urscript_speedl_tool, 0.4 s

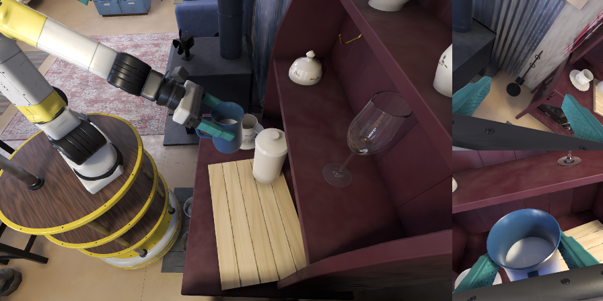R -5 436 399, 83 56 -6, -5 -4 -100, 79. L -533 323 944, 76 64 11, 32 -22 -92, 110. Camera 751, -3 82 58, 100 3 0

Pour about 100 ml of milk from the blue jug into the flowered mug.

speedl(in_tool([-0.151, -0.146, 0.114, 0.02, -0.07, -0.13]), a=5) # right
rq_move(94) # right
speedl(in_tool([0.000, 0.000, 0.000, 0.00, 0.00, 0.00]), a=5) # left
rq_move(0) # left
